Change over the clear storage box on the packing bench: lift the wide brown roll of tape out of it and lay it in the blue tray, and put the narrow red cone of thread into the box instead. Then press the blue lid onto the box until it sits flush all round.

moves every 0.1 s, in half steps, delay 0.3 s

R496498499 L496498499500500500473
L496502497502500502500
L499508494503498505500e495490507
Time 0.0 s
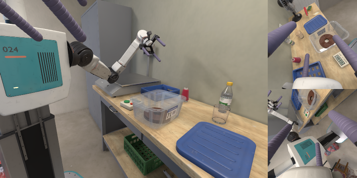C517 R466492318531566568564539434116e358474238 L535506462539548421408513463116e448551506

L501520484508498510500e487482514
L502532476512496514500e489476516
L503544470517494521500e496476513
L504554464520492524500
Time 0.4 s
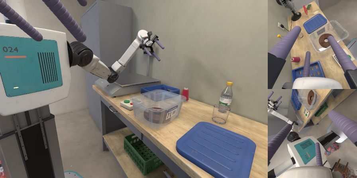C517 R466492318530566568564539434116e358474238 L536509461537552423408510462089e447549507

L507558463522490526500
L507558463524490526500
L507558463524490525500
L505556462522488524500
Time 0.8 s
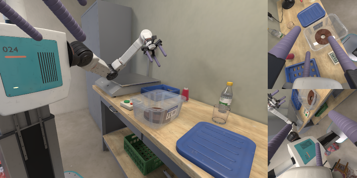C517 R466492318531566568564539434116e358473238 L537519454532566432409501459089e447545509

L505556462522488524500
L506556465524488523500
L506556465527488521500
L506556465525486521500
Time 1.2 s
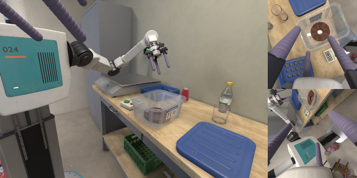C517 R466492318530566568564539434116e358474238 L539532446522582447414491450089e451537511

L507554463525486521500
L504554464525486519500
L503558470526486517500
L504566476524488514500
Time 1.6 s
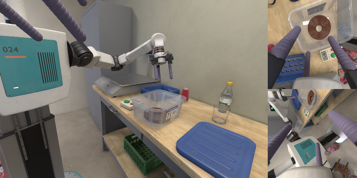C517 R466492318530567568564539434116e358473238 L541546438511593466421488440089e459527511

L503576484518490511500
L499586492515490509500
L498586500511492506500
L499578504509496506500
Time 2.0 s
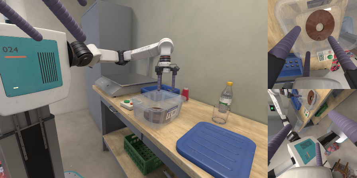C517 R466492318530566568564539434116e358473238 L543560432501599485429490431089e470515508

L497558504506496503500
L498536502504498501500
L498518500
hold
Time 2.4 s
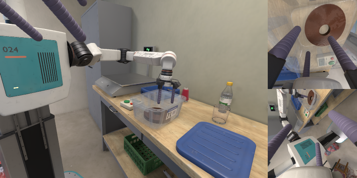C517 R466492318531567568564539434116e358473238 L543580432495600494433492426089e475510504

hold
hold
hold
hold
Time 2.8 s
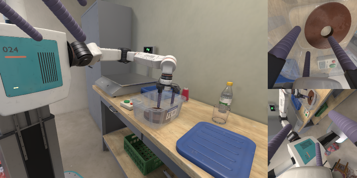C517 R466492318531566568564539434116e358474238 L543583432495600495433493426089e476509504

L496494499
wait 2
L496498501
L496506501
L498514500
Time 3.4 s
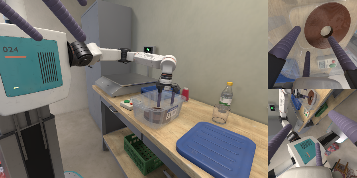C517 R466492318530566568564539434116e358474238 L543582432496600495433493426089e476509504

L498528500
L498538502500498500500
L496540501
L496534499
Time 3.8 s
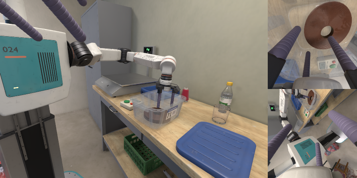C517 R466492318530566568564539434116e358473238 L543585432496600495433493426089e476509504

L498524500
L498514500
hold
hold
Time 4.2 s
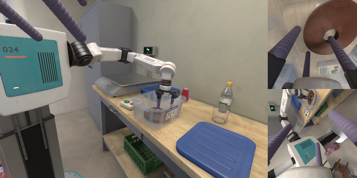C517 R466492318530566568564539434116e358474238 L543593432495600495434493425089e477509503

hold
L498498500500500500467
hold
hold
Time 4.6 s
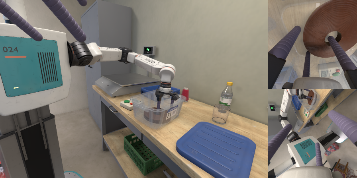C517 R466492318530566568564539434116e358474238 L543595432495600495434493425089e477509503

L496496501
hold
hold
L498492500
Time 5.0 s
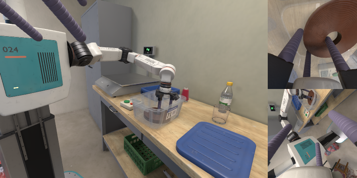C517 R466492318530566568564539434116e358474238 L543595432495600495434493425072e477509503

L498486500
L496470497
L496446497
L496420499
L496402499
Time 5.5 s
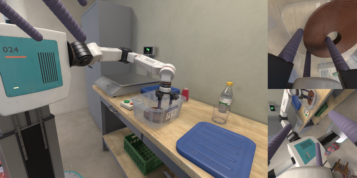C517 R466492318530566568564539434116e358474238 L543594432495600495434493425071e477509503

L498394502
L499392504
L501404518
L507426540500502500500
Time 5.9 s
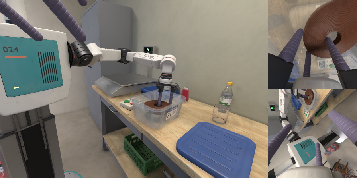C517 R466492318530566568564539434116e358474238 L543579432496600495434493426071e475510504

L513452565
L519476587500504502500
L523490601500504502500
L524496606
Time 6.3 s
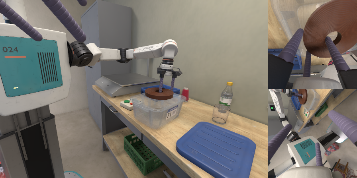C517 R466492317530566568564539434116e358474238 L544560437496600495433493426071e474510505

L524498606502504500500
L522496607
L524494608500504500500
L524496608500504500500
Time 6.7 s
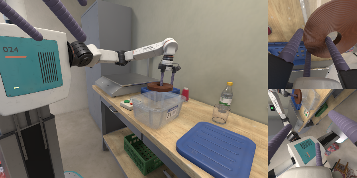C517 R466492318530566568564539434116e358474238 L550557461495600494431493428071e468517509

L524500608
L524504606502502500500
L523512603502504500500
L521524599500504500500
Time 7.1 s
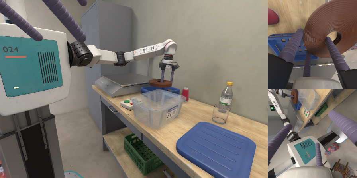C517 R466492318531566568564539434116e358474238 L556557484495600494429493430071e466517509

L522536597500504498500
L522546593502504498500
L519548587502504500500
L517544578
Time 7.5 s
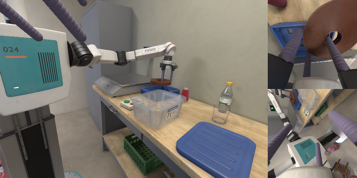C517 R466492318531566568564539434116e358474238 L561561503494600494427492432071e467516509

L512532561
L507518540500502498500
L502506523
hold
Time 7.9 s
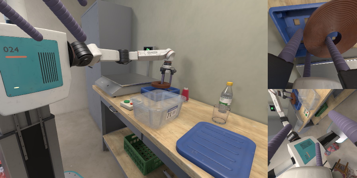C517 R466492318531566568564539434116e357474238 L566572522494600495425492434071e473511506

hold
hold
hold
hold
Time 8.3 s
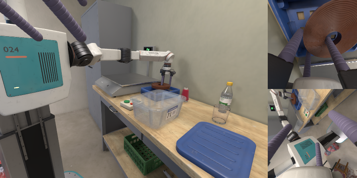C517 R466492318531566568564539434116e357474238 L567576528495600495425493434071e475509504

L492494497
hold
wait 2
L494502497500500502500
L494512497
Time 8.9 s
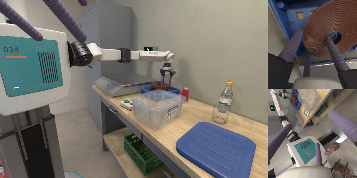C517 R466492318530566568564539434116e357474238 L567576528495600495425493434071e475510505

L496528497
L496540499
L494548499
L494546499
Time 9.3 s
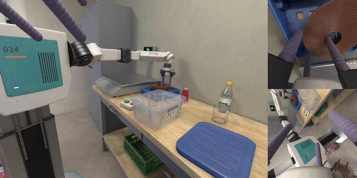C517 R466492318530566568564539434116e357474238 L567578528495600495425493434071e476509504

L494534497
L496522497
L494510497
L494502499
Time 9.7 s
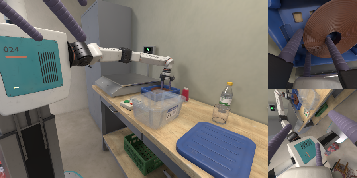C517 R466492318530567568564539434116e357474238 L567589528494600495425493434071e477509503

hold
hold
hold
L496496497500500500517
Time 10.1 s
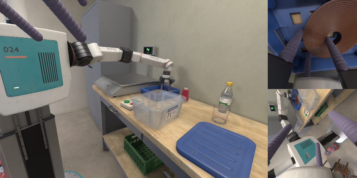C517 R466492318530566568564539434116e357474238 L567593528495600495425493434071e478509502

hold
hold
L494496499
L494494499
L496488499
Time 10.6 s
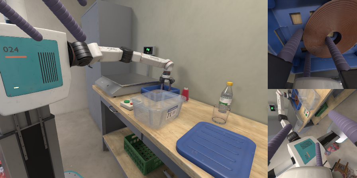C517 R466492318530566568564539434116e358474238 L567593528494600496425493434089e479509502

L496470499500500498500
L497448495501498496500
L499430492501496494500
L504418489503492492500
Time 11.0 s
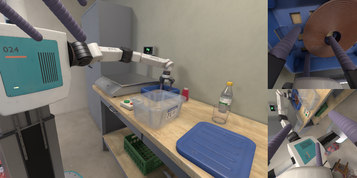C517 R466492318530566568564539434116e358474238 L567592528494600495425493434089e477509503

L509414483506488489500
L514416476507484483500
L520424469508480479500
L523444461506478475500
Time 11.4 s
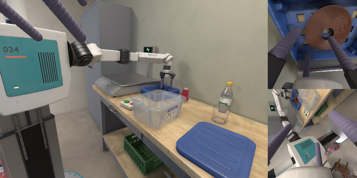C517 R466492318530566568564539434116e357474238 L569576526500600497428498431089e471513507

L524464453507478473500
L525482448507478473500
L528490444505478472500
L528494444501478470500
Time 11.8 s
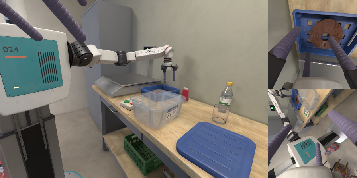C517 R466492318530566568564539434116e358474238 L573563520515599503438512422089e467517509

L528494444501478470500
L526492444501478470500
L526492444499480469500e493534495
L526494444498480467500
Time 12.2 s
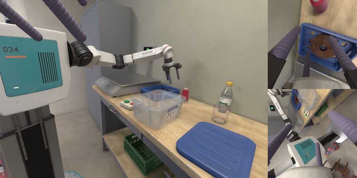C517 R466492318530566568564539434116e358474238 L580561507537592512459528413089e461526510

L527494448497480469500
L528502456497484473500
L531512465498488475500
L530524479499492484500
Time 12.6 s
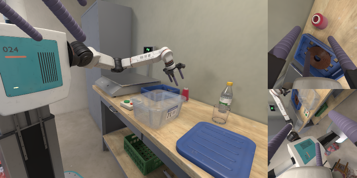C517 R466492318530567568564539434116e358474238 L586560496553583518478534409089e460531510

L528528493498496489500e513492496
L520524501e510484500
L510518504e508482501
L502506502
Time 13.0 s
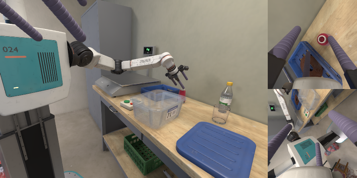C517 R466492318531566568564539434116e358474238 L593563489564573523493535407089e462533508

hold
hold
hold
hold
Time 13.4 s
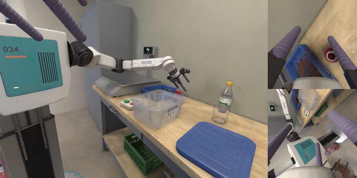C517 R466492318530566568564539434116e358474238 L597568489566572523495535406089e463531508

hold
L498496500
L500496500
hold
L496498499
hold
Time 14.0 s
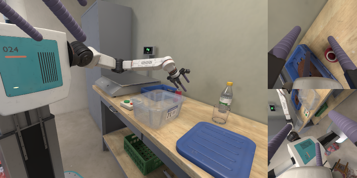C517 R466492318530566568564539434116e358473238 L597568489566572523495535406089e463531508

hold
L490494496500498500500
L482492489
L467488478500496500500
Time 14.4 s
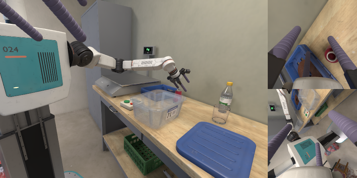C517 R466492318530566568564539434116e358473238 L597568489566572523495535406089e463531508

L451484467500494500500
L440484459500492500500
L438486459500492500500
L455498468502492500500
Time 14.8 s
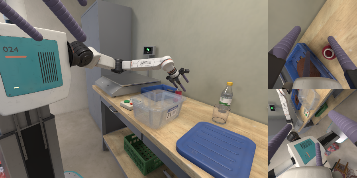C517 R466492318530566568564539434116e358473238 L593567487565572524496534406089e461532509

L479520482
L503536496500498500500
L521550510
L528548515
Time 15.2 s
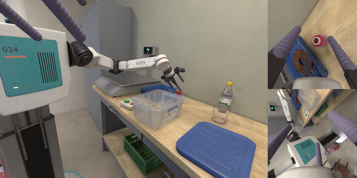C517 R465492318530566568564539434116e358473238 L582565479564572528502535406089e457533510

L526540513
L517526509
L509512506
L502504500
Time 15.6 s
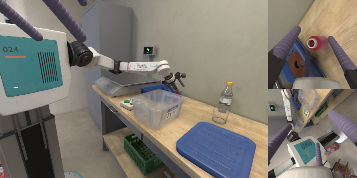C517 R466492318530567568564539434116e358473238 L586575480563572529503535406089e459533509

hold
L498498500
hold
L498496500500500500469
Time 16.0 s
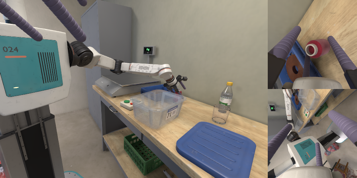C517 R466492318531566568564539434116e358473238 L589579481563572528503535406089e461532509

hold
hold
hold
hold
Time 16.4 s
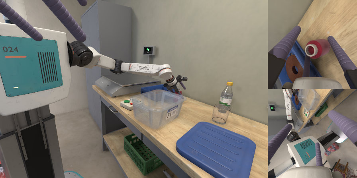C517 R466492318530566568564539434116e358473238 L589580481563572528503535406089e461532509

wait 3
L496490497
L494482497
L492462490500502500500
L485444481500504500500
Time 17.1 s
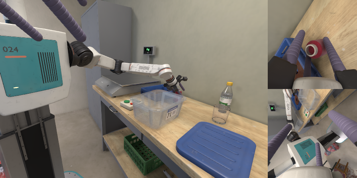C517 R466492318530566568564539434116e358473238 L589579481563572528503535406062e461532509

L479426470500506500500
L474412463500508500500e504490501
L473404459500508502500e508490499
L471404456500510502500e512480500
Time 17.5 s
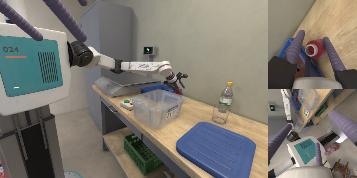C517 R466492318530566568564539434116e358473238 L588573479564572527501535406062e461531509

L468412450500512500500e512476500
L463426443500512500500e513482498
L455446431500516502500e508488499
L449466422500518502500
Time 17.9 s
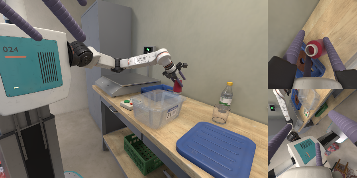C517 R466492318530566568564539434116e358474238 L582553471565572523494534406062e461529510

L444484413500520500500
L443492407500522500500
L439496406500524500500
L439498406500524500500
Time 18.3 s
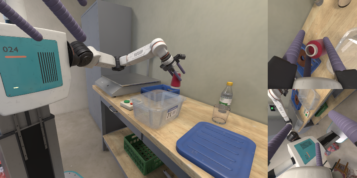C517 R466492318530566568564539434116e358473238 L573542456567573515483534408062e462527510

L444506413498522498500
L449514422498518498500
L458524438500514500500
L471530456500510500500
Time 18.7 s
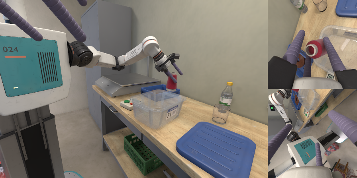C517 R466492318530566568564539434116e358473238 L561541436569572504468535412062e463526509

L482528475
L490520488
L494508497
L496500499
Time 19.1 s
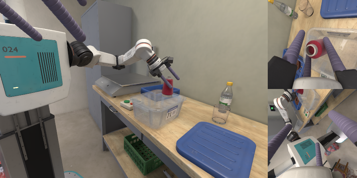C517 R466492318530566568564539434116e358473238 L552547422570572497459535416062e464524509

hold
hold
L498506500
L498518502
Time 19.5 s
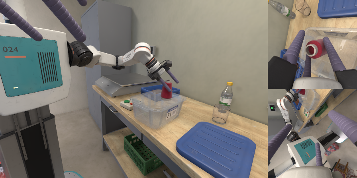C517 R466492318530566568564539434116e358473238 L551550420569572496459535416062e464525509

L498536502
L498554502
L498568502
L496572499
